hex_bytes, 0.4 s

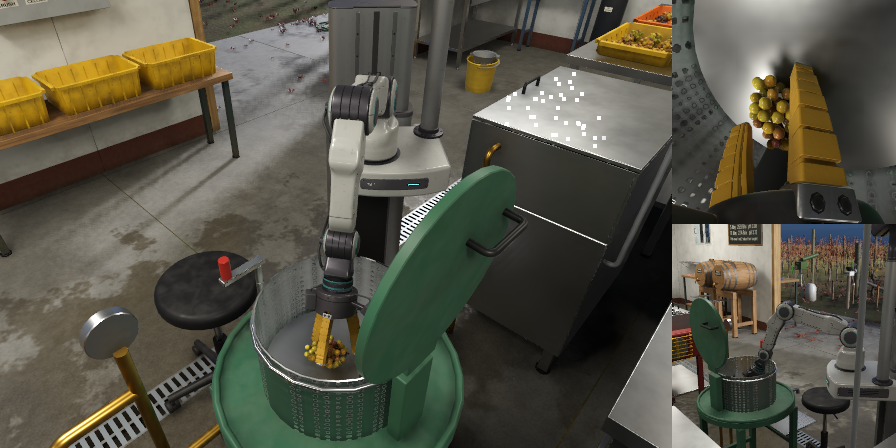R -16 823 636, -9 90 -42, 38 42 82, 83. Camera 1598, 0 60 80, 100 1 0

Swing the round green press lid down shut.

6F27753EE8327C56DC000
